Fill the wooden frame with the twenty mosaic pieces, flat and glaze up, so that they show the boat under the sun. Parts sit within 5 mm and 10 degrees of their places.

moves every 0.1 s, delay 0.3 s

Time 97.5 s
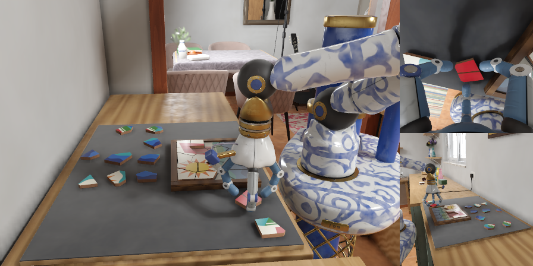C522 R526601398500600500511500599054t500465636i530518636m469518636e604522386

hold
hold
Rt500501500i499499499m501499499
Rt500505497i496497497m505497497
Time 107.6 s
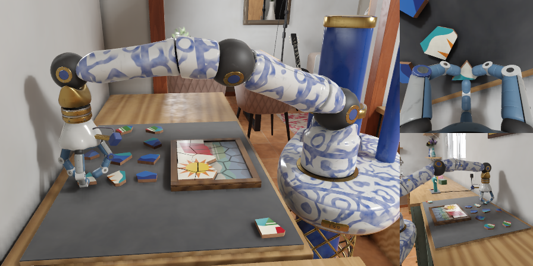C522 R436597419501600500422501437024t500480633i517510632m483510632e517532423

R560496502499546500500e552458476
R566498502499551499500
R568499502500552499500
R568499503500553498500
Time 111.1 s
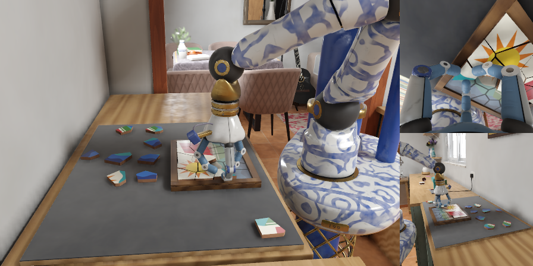C522 R513598421500600497480503598024t500479633i517510632m482510632e585501404

Ri507504500
hold
hold
R500499500
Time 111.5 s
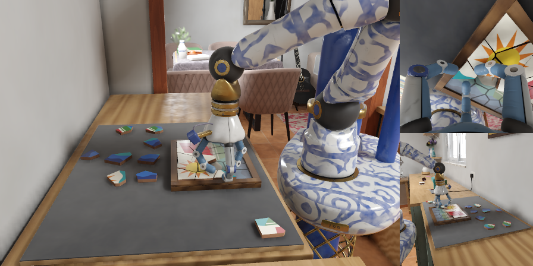C522 R513598421500600497480503598040t500472633i524514632m476513632e585501404

R500498500
R500496500
R500494500
R493492500500502500500
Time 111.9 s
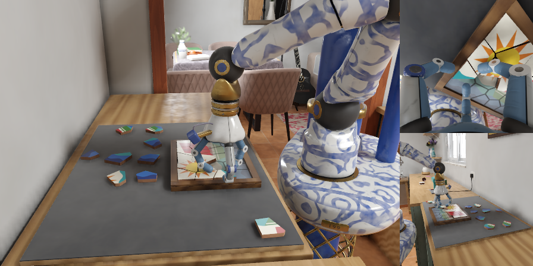C522 R513597421499600497480503598046t500469633i527515633m473515632e585501404

R482490501500506499500
R465492502500512499500
R447497504500519499500
R434500504500523500500e438528484
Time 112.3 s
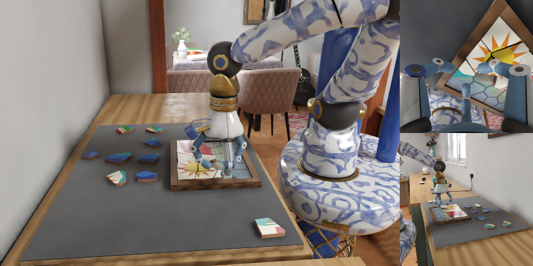C522 R510594421500600497483503599046t500469633i527515633m473515632e583501403

R427501505501526500500
R426502505501526500500
R426505505500526501500
R434508505500524502500
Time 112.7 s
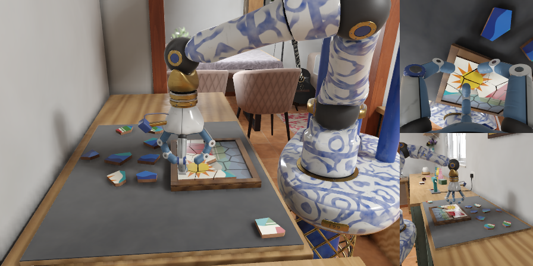C522 R484593422501600499515501599046t500469633i527515633m473515632e558512397

R446511504500519502500
R462511502499513502500e468526512
R479509501499507501500
R491505500500503501500
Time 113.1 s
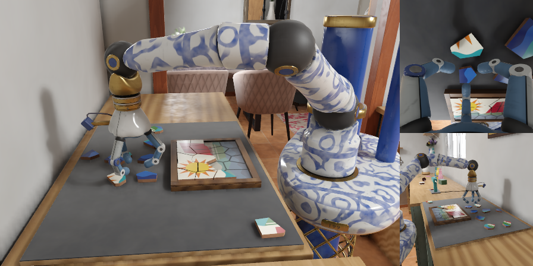C522 R456596425502600500547499588046t500469633i527515633m473515632e533527403

hold
hold
R500500500499500501500
hold
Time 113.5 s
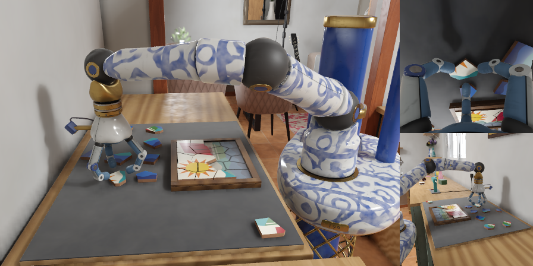C522 R450598425502600500553499585046t500469633i527515633m473515632e528532405

hold
hold
R500500500
R500502500
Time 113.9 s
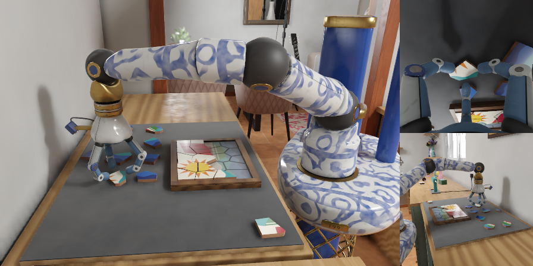C522 R450598425501600499553500585046t500469633i527515633m473515632e529532405

R500504500
R500505499500501500500
R501505500
R501504500
R500502500
R500501500
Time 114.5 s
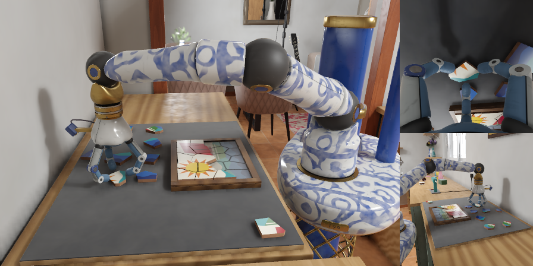C522 R450600425501600499554500584046t500469633i527515633m473515632e529532404

hold
hold
Rt500501500i498499500m502499500
Rt500504500i496498500m504498500
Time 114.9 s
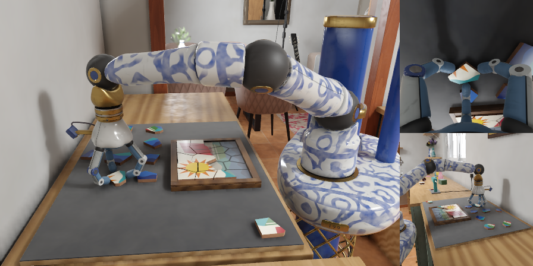C522 R450601425501600499554500584046t500469633i527515633m473515632e528533404

Rm504498500
Rt500504499i496498500m504498500
Rt500505500i496497500m504498500
Rt500505500i496497500m500500501
Rt500500499i499499499m501499499
Rt500502497i496498497m504497497
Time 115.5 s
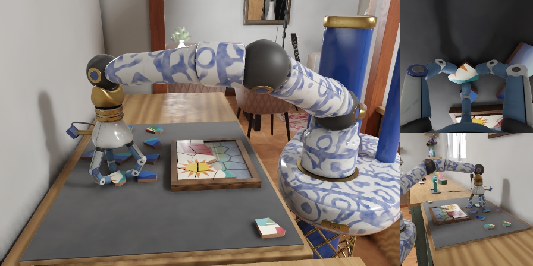C522 R450601425501600499554500584037t500473633i522513633m477513633e529533404

Rt500504497i494497496m508495496
Rt500503498i495498497m507496497
hold
R500495500
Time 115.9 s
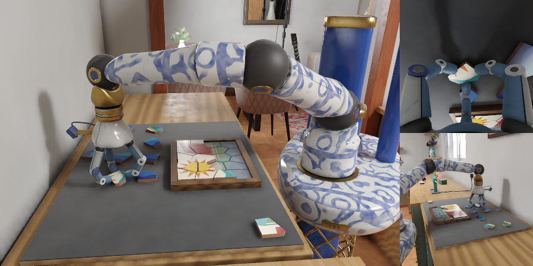C522 R450601425501600499554500584037t500473632i522512632m476513633e528533404

R500490500
R503485500
R507482501
R520485504500501500500
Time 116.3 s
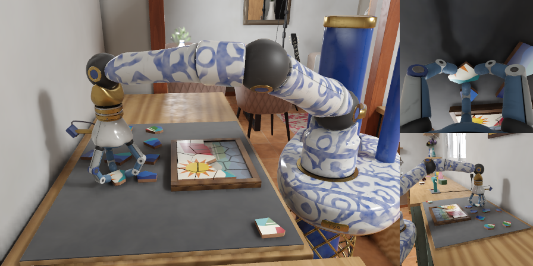C522 R450599425501600499554500584036t500473632i522512632m477513633e529532404

R536490507501502500500
R550495508501502500500e539478481
R559498510500503499500t500504498i494498497m508495495e545478482
R563499511500503499500t500505498i493498497e548477486
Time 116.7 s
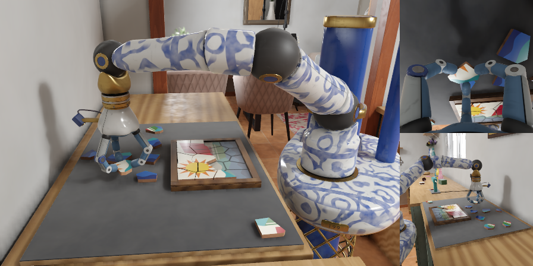C522 R459593426500600499555501584036t500473632i522512632m477513633e536525402

R564499512501503499500m509495495e549479490
R563500511501503499500e548482493
R561501511501503498500
R552502509501503498500
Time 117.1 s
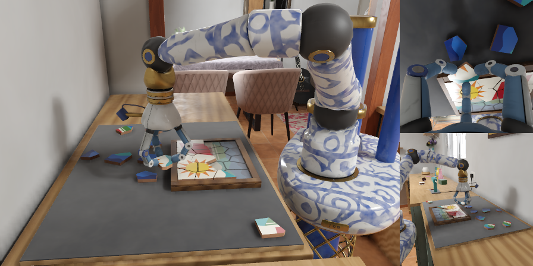C522 R484593431499600499558501581036t500473633i521512632m477513633e557515396

R541504507
R525504505
R514503503501501499500
hold
